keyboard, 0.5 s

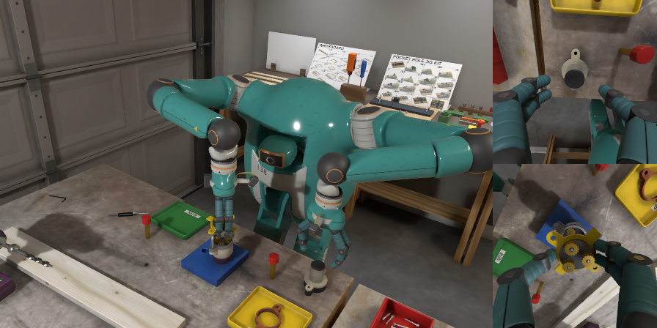R -35 575 805, -1 100 -2, 13 -2 -99, 50, tips 0 -34 145, 12 33 147, -12 34 146. L 207 620 751, 1 100 0, -82 0 57, 68, tips 0 43 145, 12 -42 147, -12 -42 147. Base. Camera 721, 2 45 89, 100 -4 0

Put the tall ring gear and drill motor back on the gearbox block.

R> d1 f3 w1 x15 L> f11
